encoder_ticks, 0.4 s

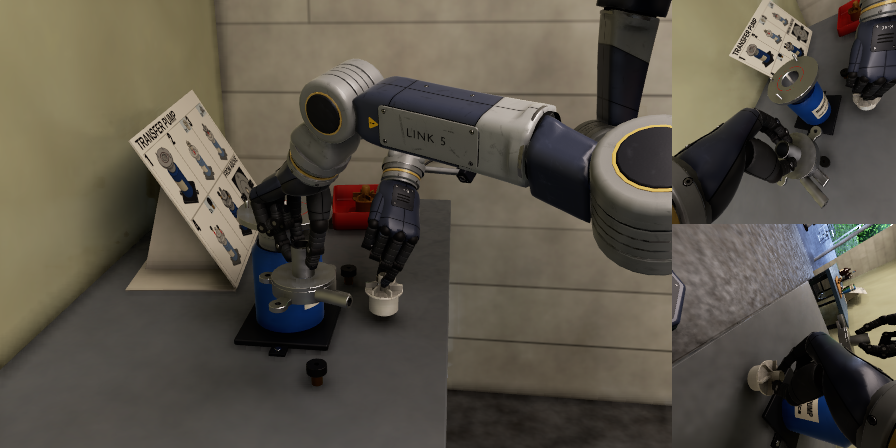R joints -24 13 19 83 35 -81 -102, 457 -37 78, 34 6 -94, -16 99 0, 6, tips 15 30 124, 17 57 126, 7 44 66, -10 40 58, -21 39 53. L joints 47 58 -80 83 68 -59 -20, 551 144 193, 0 0 -100, -67 74 0, 19, tips 16 -28 124, 24 -62 125, 6 -62 125, -10 -43 55, -22 -42 50. Torso joints 628. Base. Camera 420 915 538, 11 -92 -37, -99 -10 -2
1774,2192,2265,2995,2447,1130,884,6,15,30,124,17,57,126,7,44,66,-10,40,58,-21,39,53,2584,2704,1143,2991,2825,1371,1824,19,16,-28,124,24,-62,125,6,-62,125,-10,-43,55,-22,-42,50,628,0,0,2048

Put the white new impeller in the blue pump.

1751,2256,2295,3113,2411,983,978,0,16,41,121,18,45,121,7,45,63,-10,41,57,-21,41,52,2584,2705,1143,2992,2825,1370,1825,5,18,-52,116,22,-50,120,6,-52,120,-10,-43,55,-22,-42,50,628,0,0,2048
